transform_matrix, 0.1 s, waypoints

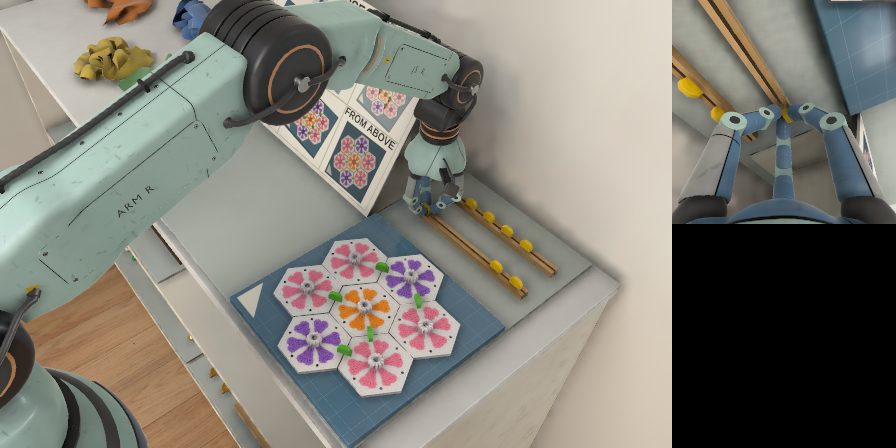R 642 66 37, -1 0 -100, -50 87 1, 8, tips 0 -12 147, 11 7 147, -10 5 147. Base. Camera 74 -425 776, 41 54 -73, 79 -61 -1
matrix: -0.869 -0.495 -0.008 0.642 -0.495 0.869 0.003 0.066 0.006 0.007 -1.000 0.037; gripper: 0.008; thumb: 0.000 -0.012 0.147; index: 0.011 0.007 0.147; middle: -0.010 0.005 0.147
base: 0.000 0.000 0.000

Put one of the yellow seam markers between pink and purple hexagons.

matrix: -0.864 -0.503 -0.008 0.642 -0.504 0.864 0.004 0.066 0.005 0.007 -1.000 0.037; gripper: 0.000; thumb: 0.000 -0.007 0.144; index: 0.003 0.001 0.143; middle: -0.005 0.004 0.143
